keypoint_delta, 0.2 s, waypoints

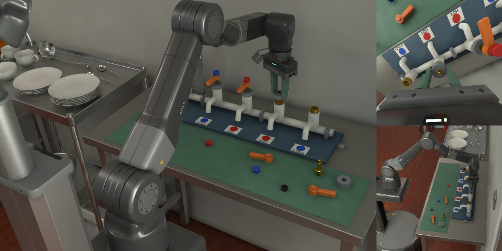R 228 760 1314, 0 100 -1, -53 0 85, 38. Base. Camera 894, -5 55 83, 100 9 0

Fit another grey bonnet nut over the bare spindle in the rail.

R500512500496500507504500493 B500500500
